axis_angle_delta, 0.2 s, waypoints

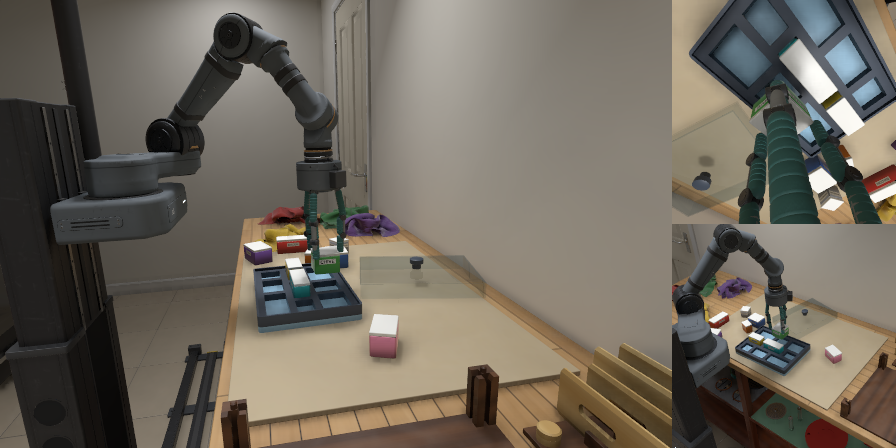R 477 -42 130, 0 -1 -100, -100 -5 0, 68. Base. Camera 356 -935 396, 17 96 -23, 98 -18 -3

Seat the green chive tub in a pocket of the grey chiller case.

position: 0.0 0.1 -1.3; gripper: 6.0
